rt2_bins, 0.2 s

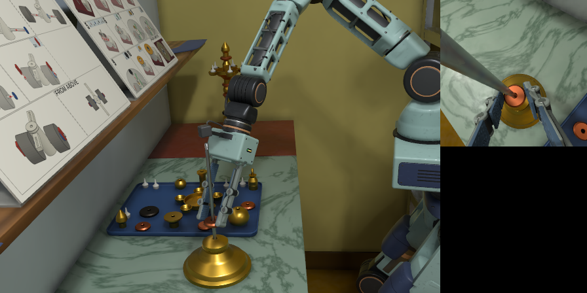R 462 370 138, 18 48 -86, 94 -34 0, 40. Base. Camera 110 1185 630, 34 -87 -36, -94 -34 -7

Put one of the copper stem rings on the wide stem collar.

0 128 128 109 128 128 128 198 128 128 128
